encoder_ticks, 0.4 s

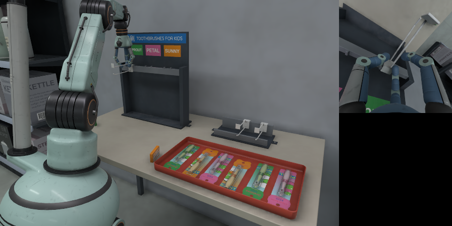R joints -32 27 57 -7 86 -59, 496 285 312, 3 -1 -100, -2 100 -1, 30, tips 0 -23 147, 20 11 147, -20 11 146. Torso joints 159. Base. Camera -430 -619 493, 78 53 -34, 55 -83 -3
1683,2353,2691,1966,3029,1372,30,0,-23,147,20,11,147,-20,11,146,159,0,0,2048

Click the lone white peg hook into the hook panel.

1675,2309,2737,1939,2964,1519,30,0,-23,147,20,11,146,-20,11,146,159,0,0,2048
